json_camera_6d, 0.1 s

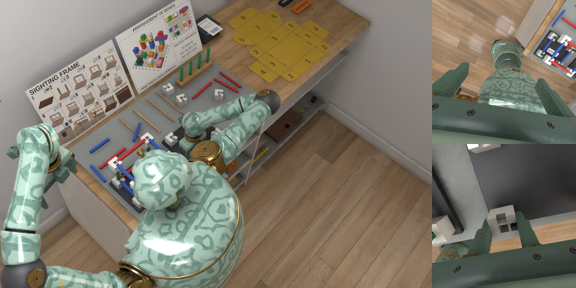R -101 37 1819, -9 55 83, 68 -58 46, 38. L -415 112 1155, -8 55 83, 45 -72 52, 110. Base. Camera 1612, 9 -55 -83
{"right": {"position": [-0.101, 0.037, 1.819], "rotation": [-0.732, -0.603, 0.318, 0.675, -0.579, 0.457], "gripper": 0.038}, "left": {"position": [-0.415, 0.112, 1.155], "rotation": [-0.889, -0.417, 0.191, 0.451, -0.722, 0.524], "gripper": 0.110}, "base": [0.000, 0.000, 0.000]}

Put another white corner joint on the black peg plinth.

{"right": {"position": [-0.102, 0.041, 1.826], "rotation": [-0.731, -0.603, 0.319, 0.676, -0.579, 0.456], "gripper": 0.027}, "left": {"position": [-0.416, 0.112, 1.156], "rotation": [-0.889, -0.417, 0.191, 0.451, -0.722, 0.524], "gripper": 0.110}, "base": [0.000, 0.000, 0.000]}
